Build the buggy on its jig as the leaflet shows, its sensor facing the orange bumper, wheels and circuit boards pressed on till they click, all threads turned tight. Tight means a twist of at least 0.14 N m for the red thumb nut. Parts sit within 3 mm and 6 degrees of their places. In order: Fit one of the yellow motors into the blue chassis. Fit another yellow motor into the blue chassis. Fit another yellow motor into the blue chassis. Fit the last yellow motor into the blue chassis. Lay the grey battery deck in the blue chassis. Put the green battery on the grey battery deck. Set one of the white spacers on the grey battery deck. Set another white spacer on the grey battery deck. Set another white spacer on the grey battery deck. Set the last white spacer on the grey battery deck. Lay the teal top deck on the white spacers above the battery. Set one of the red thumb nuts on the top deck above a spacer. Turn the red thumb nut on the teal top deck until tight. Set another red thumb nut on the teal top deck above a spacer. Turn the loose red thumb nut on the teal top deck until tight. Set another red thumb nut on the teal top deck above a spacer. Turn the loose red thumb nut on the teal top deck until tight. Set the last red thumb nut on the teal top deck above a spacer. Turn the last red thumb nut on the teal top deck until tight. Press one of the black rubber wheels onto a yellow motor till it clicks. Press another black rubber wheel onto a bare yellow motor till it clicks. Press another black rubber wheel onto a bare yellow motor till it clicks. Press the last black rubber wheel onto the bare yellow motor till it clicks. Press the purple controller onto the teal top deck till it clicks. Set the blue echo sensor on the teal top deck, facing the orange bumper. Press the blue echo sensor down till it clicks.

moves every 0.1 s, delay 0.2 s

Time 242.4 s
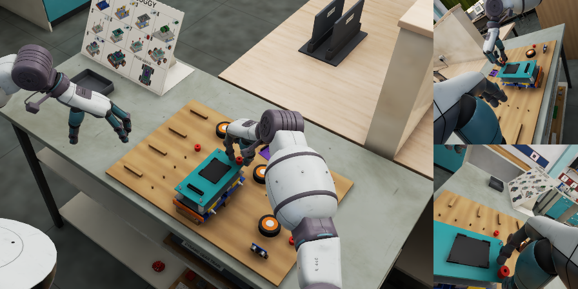C547 R510760477496600505447494584004t507540653i538573655m509556587e543726344 L418737474500600500401500487113t521509653i534376655m509375655e284718466

Rt510506500i495492498
Rt509505499i496494498
Rt510504499i496494498
Rt510505498i495494497
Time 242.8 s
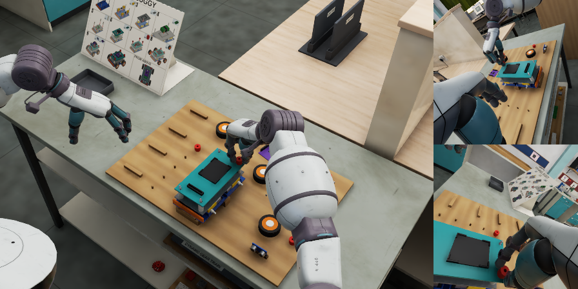C547 R510760477496600505447494584000t508547653i536567655m509556587e543726344 L418737474500600500401500487113t521509653i534376655m509375655e284718466

Rt511506498i495494497
Rt512507497i495494496
Rt512508497i495493496
Rt512509497i495492496
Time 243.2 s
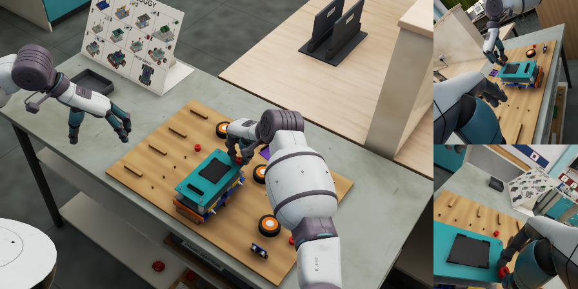C547 R510760477496600505446494584000t512543653i531570655m509556587e543726344 L418737474500600500401500487113t521509653i534376655m509375655e284718466

Rt511510497i497491497
Rt507500500i498501500
Rt505498500i499503500
Rt503496500i499505500
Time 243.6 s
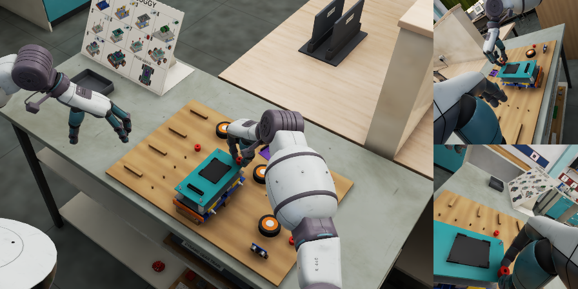C547 R510760477496600505446494584005t518540653i524573655m509556587e543726344 L418737474500600500401500487113t521509653i534376655m509375655e284718466

R500500500t498497500i501503500
Rt492499500i507501500
Rt486504500i513496500
Rt486508500i514492500
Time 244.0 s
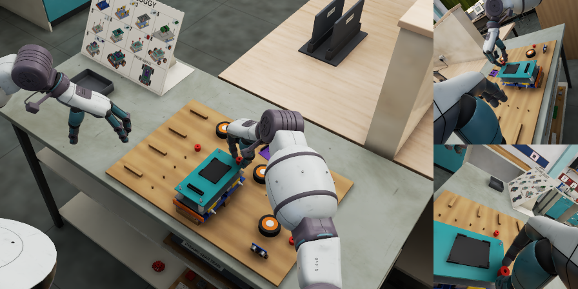C547 R510760477496600505447494584011t522536653i524578655m509556587e543726344 L418737474500600500401500487113t521509653i534376655m509375655e284718466

Rt491509500i508492500
Rt500510500i501491499
Rt507511499i495490497
Rt509510499i494489497
